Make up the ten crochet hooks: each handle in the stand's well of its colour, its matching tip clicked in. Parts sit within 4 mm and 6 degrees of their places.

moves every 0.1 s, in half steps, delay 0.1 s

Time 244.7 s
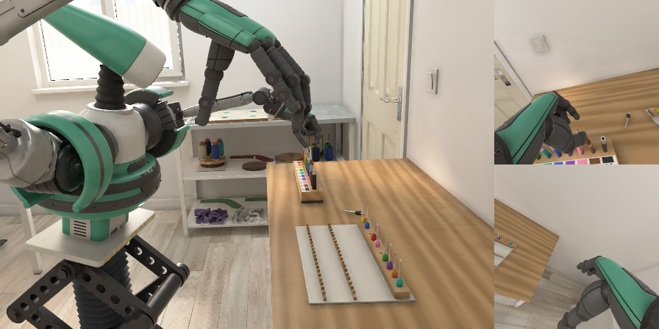C516 R500522378500600500597500478096t515488623i521606624m504606625r487607622l472604602e400511382 L546584596527590466404521479014t515474624i515433625m506456575r490460566l478461559e428562622

L509486493528518479500
L510490491525518480500
L511494489525518480500
L513494488525518480500
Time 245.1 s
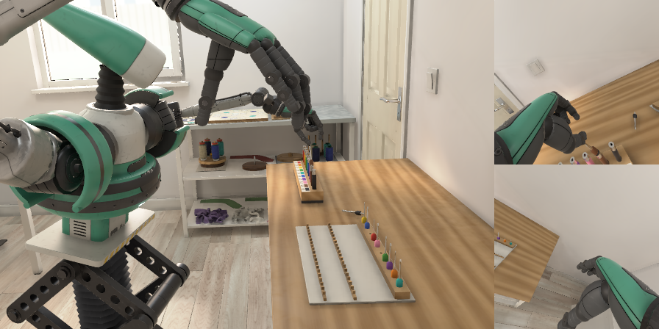C516 R500522378500600500597500478096t515488623i521606624m504606625r487607622l472604602e400511382 L548581595535591478407535495014t515474624i515433625m507456575r490460566l478461559e427562622

L515494489525518480500e504502500
L516494487522516483500e506502500
L510496491513508488500e504502500
L503498497e500500500
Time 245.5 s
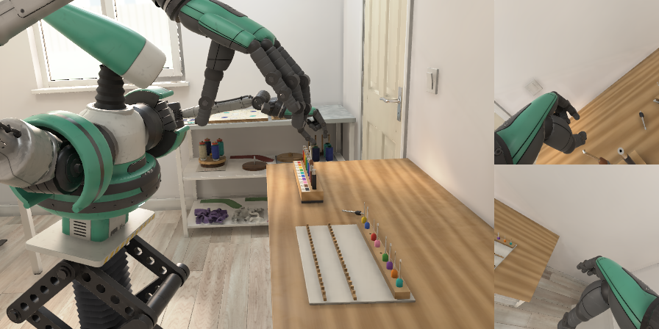C516 R500522378500600500597500478096t515488623i521606624m504606625r487607622l472604602e400511382 L552580593547588490414548516014t515474624i515433625m507456575r490460566l478461559e428562622

L500500500500500500500e500502500
hold
L500500500
Li500499500
Lt515495500i499489501m499501504r500500501
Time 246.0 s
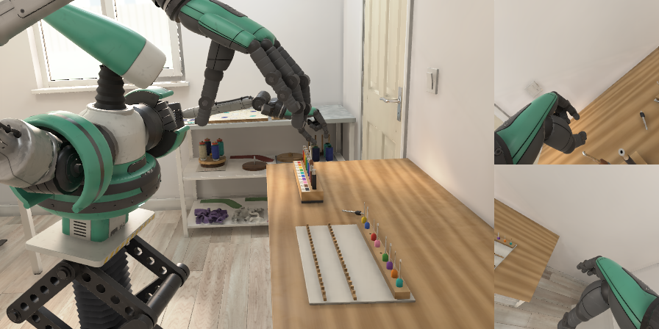C516 R500522378500600500597500478096t515488623i521606624m504606625r487607622l472604602e400511382 L552580593547588490414548516014t515474624i515433625m507456575r490460566l478461559e428562622

Lt539476492i500464497m498491530r500502515l500501506
Lt550457477i504441485m496449551r497477547l497492530
Lt536443462i510439474m497404532r493426549l487458544
Lt504441455i510462479m500404500r493396514l481426526
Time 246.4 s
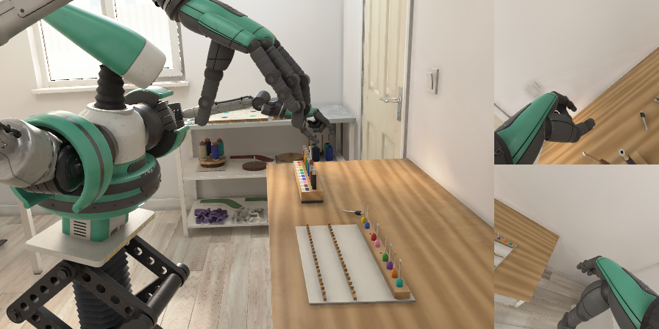C516 R500521378500600500597499478096t515488623i521606624m504606625r487607622l472604602e400511382 L552580593547588490414548516014t542462622i515411625m505455593r490462575l479462563e428562622

Lt487460469i508484488l483427498
Lt487481485i504493493m502481486l494455482
Lt492496499i502495494m500491491r500490491l500486489
L500502500l500494494
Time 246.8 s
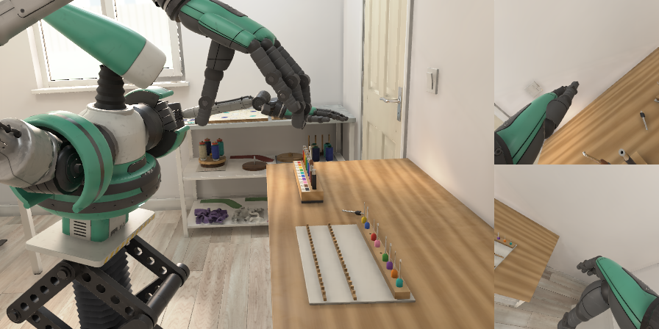C516 R500522378500600500597500478096t515488623i521606624m504606625r487607622l472604602e400511382 L552580593547588490414548516026t560398575i526361602m504353609r483361603l460387595e428562622

L499516502r500498498
L499536502m500499499
L499562504500502500500
L499578504t500500499
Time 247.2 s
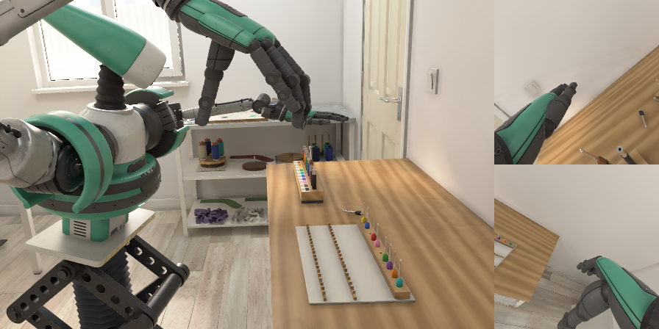C516 R500522378500600500597500478096t515488623i521606624m504606625r487607622l472604602e400511382 L552583593547588491414548516030t555396575i527357597m504347602r483355597l460377585e428562622

L500576504e496508499
L499562502
L499542502500502500500
L499528502t499499500
